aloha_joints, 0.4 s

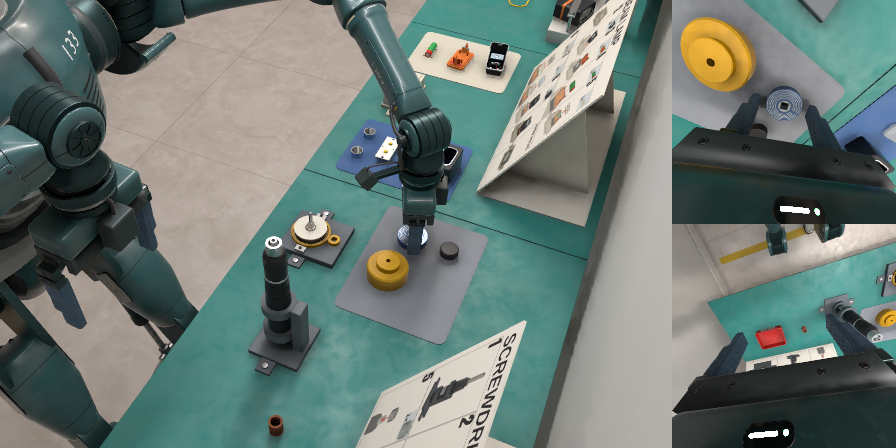R joints 115 45 -87 124 -63 97 -98, 323 -142 1088, 0 0 -100, 0 100 0, 110. L joints 96 46 -121 84 -83 64 -120, 509 304 825, 0 1 -100, -42 91 1, 64. Torso joints 376. Base. Camera 758 -466 1692, -31 61 -73, 89 46 1
[1.669, 0.809, -2.109, 1.470, -1.453, 1.118, -2.090, 0.58, 2.012, 0.782, -1.520, 2.168, -1.105, 1.685, -1.718, 1.00, 0.376, 0.000, 0.000, 0.000]

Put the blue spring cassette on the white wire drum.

[1.653, 0.805, -2.111, 1.464, -1.461, 1.104, -2.088, 0.58, 2.012, 0.783, -1.520, 2.169, -1.105, 1.685, -1.718, 1.00, 0.376, 0.000, 0.000, 0.000]
